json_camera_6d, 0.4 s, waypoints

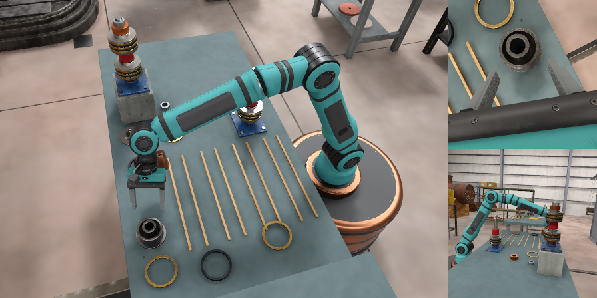R -238 176 1129, -3 93 37, -100 -2 -4, 76. Camera 1111, 4 -62 -79
{"arm": {"position": [-0.238, 0.176, 1.129], "rotation": [0.029, 0.375, -0.926, -0.999, -0.016, -0.038], "gripper": 0.076}}

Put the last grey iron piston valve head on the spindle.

{"arm": {"position": [-0.232, 0.222, 1.100], "rotation": [0.029, 0.376, -0.926, -0.999, -0.016, -0.037], "gripper": 0.076}}
